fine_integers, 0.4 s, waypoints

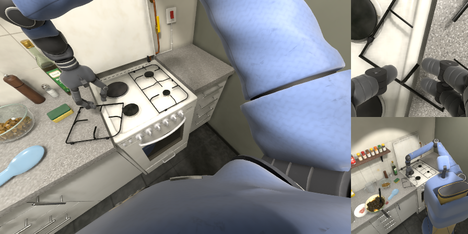R 602 242 95, -2 0 -100, -47 88 1, 32, tips 0 -28 176, 15 26 178, -15 27 178. Base. Camera 126 -20 514, 56 -15 -82, -27 -96 0
60202,24225,9545,7503,-30281,-142,3201,0,-2828,17631,1517,2589,17767,-1517,2658,17816,0,0,0

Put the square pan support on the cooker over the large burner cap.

58055,28779,9544,13864,-28478,-1243,3094,0,-2800,17608,1517,2605,17761,-1517,2559,17817,0,0,0
